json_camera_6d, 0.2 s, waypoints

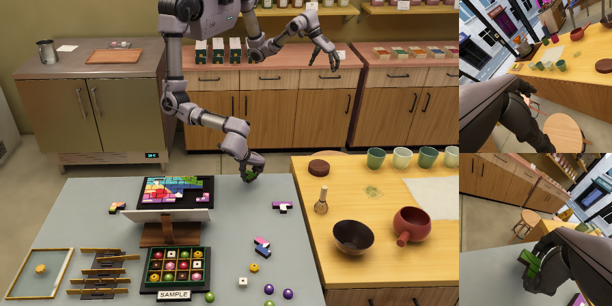R 82 87 1447, 1 82 57, 74 -39 55, 45, tips 15 16 124, 23 76 125, 5 76 125, -12 43 56, -28 40 51. L 429 -401 1693, 1 82 57, -82 -32 47, 96, tips 15 12 123, 26 -105 124, 5 -106 125, -16 -106 122, -40 -102 103. Base. Camera 953, -1 -82 -57
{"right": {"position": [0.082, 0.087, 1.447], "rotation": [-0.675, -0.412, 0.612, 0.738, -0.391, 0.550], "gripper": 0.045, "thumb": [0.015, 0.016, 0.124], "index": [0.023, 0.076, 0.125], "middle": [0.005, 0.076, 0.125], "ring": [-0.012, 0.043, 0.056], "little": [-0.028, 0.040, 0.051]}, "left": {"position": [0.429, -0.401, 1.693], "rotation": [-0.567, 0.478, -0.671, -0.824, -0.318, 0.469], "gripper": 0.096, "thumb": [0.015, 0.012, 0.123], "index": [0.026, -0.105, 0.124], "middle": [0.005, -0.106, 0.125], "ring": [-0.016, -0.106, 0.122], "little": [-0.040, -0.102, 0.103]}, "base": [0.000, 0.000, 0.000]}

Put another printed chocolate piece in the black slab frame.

{"right": {"position": [0.046, 0.086, 1.449], "rotation": [-0.796, -0.337, 0.502, 0.605, -0.461, 0.650], "gripper": 0.031, "thumb": [0.016, 0.026, 0.123], "index": [0.023, 0.071, 0.125], "middle": [0.005, 0.072, 0.125], "ring": [-0.012, 0.043, 0.056], "little": [-0.028, 0.040, 0.051]}, "left": {"position": [0.429, -0.401, 1.693], "rotation": [-0.567, 0.479, -0.671, -0.824, -0.318, 0.469], "gripper": 0.096, "thumb": [0.015, 0.012, 0.123], "index": [0.026, -0.105, 0.124], "middle": [0.005, -0.106, 0.125], "ring": [-0.016, -0.106, 0.122], "little": [-0.040, -0.102, 0.103]}, "base": [0.000, 0.000, 0.000]}
